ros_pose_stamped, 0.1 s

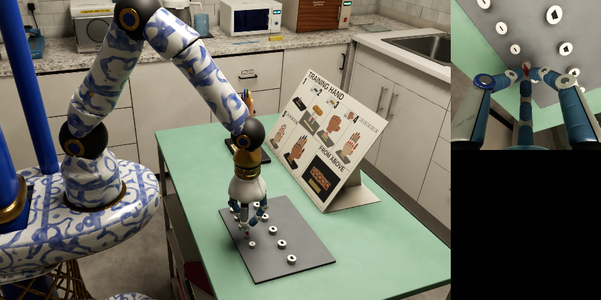R 411 -204 60, 3 0 -100, 52 -86 1, 10, tips 0 -12 147, 12 7 147, -12 7 146. Base. Camera 133 -892 715, 26 82 -52, 95 -30 1
pose: {position: {x: 0.4110, y: -0.2035, z: 0.0603}, orientation: {x: 0.963, y: 0.268, z: 0.013, w: 0.003}}
gripper: {position: 0.0102}
thumb: {thumb_x: 0.0000, thumb_y: -0.0125, thumb_z: 0.1467}
index: {index_x: 0.0116, index_y: 0.0067, index_z: 0.1469}
middle: {middle_x: -0.0117, middle_y: 0.0066, middle_z: 0.1464}
base: {forward: 0.0000, left: 0.0000, turn_left: 0.000}

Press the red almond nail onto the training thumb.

pose: {position: {x: 0.4111, y: -0.2034, z: 0.0548}, orientation: {x: 0.964, y: 0.265, z: 0.014, w: 0.008}}
gripper: {position: 0.0018}
thumb: {thumb_x: 0.0000, thumb_y: -0.0077, thumb_z: 0.1467}
index: {index_x: 0.0066, index_y: 0.0037, index_z: 0.1469}
middle: {middle_x: -0.0081, middle_y: 0.0048, middle_z: 0.1463}
base: {forward: -0.0001, left: 0.0000, turn_left: 0.000}
